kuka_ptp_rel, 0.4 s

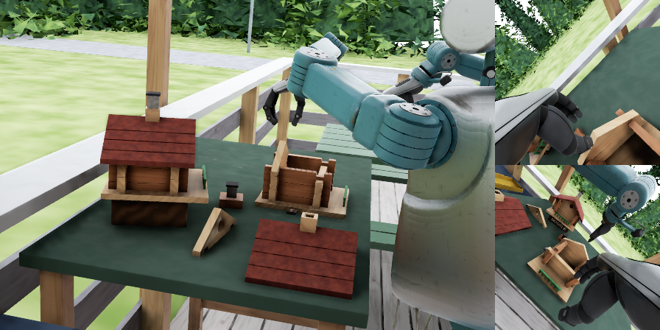R joints 113 61 -82 124 93 -67 22, 449 -170 223, 1 0 -100, 70 71 0, 61, tips 15 9 125, 21 85 126, 4 84 125. L joints 113 -2 -91 54 65 -100 91, 636 41 215, -2 0 -100, -76 -64 2, 38, tips 15 -20 124, 21 -74 125, 4 -74 125. Torso joints 252. Base. Camera -517 1024 497, 77 -58 -27, -58 -81 8

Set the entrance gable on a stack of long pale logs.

R: PTP_REL {A1 -0.05, A2 0.51, A3 0.07, A4 0.22, A5 0.17, A6 0.10, A7 -0.28}
R: GRIP(61.1)
L: PTP_REL {A1 0.08, A2 -0.33, A3 -0.01, A4 -0.15, A5 -0.02, A6 -0.16, A7 0.09}
L: GRIP(38.8)
SET_base({forward -9.2, left -25.8, turn_left 1.03})
